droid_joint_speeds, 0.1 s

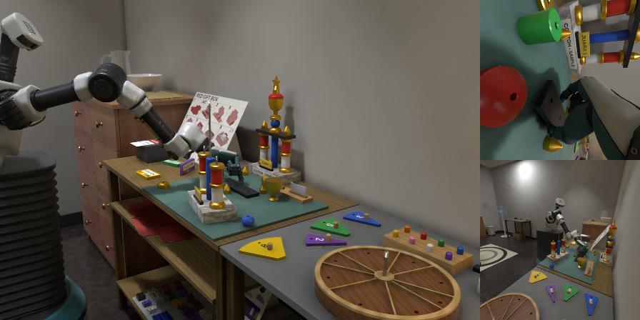R joints -44 138 79 37 -25 78, 669 -567 747, -2 -64 -77, 100 -2 0, 29, tips 15 16 124, 17 76 125, 6 44 67, -10 40 59, -21 40 54. Torso joints 128. Base. Camera -127 -1699 1210, 57 78 -27, 81 -59 0

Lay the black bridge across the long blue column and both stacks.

[0.05, -0.01, 0.03, 0.06, -0.01, -0.08, 0.85, 0.000, 0.000, 0.000, 0.000, 0.000, 0.000, 0.000, 0.000, 0.000, 0.000, 0.000, 0.000, -0.003, 0.013, -0.011, 0.000, 0.000, 0.000, 0.00]
